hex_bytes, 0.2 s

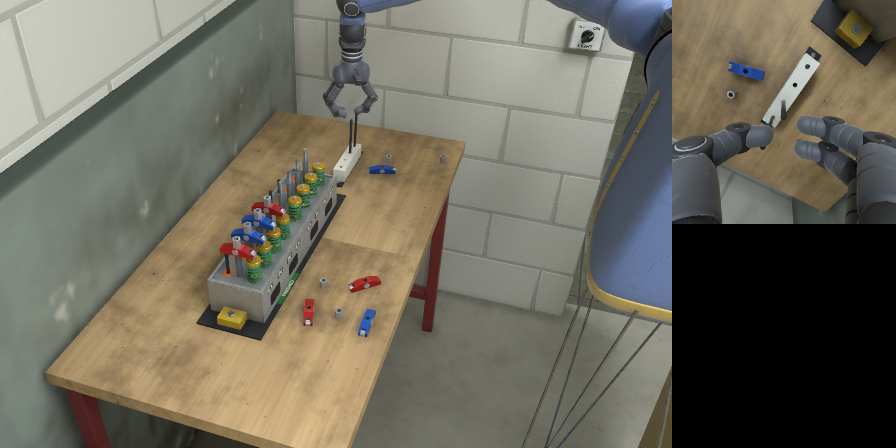R 47 989 1894, -1 100 0, -98 -1 -19, 24, tips 0 -23 159, 15 23 160, -15 23 160. Base. Camera 1162, 0 60 80, 100 0 0

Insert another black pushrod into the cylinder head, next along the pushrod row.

8367E58B77B97FA804E688008008008007E68018007E5800800800800
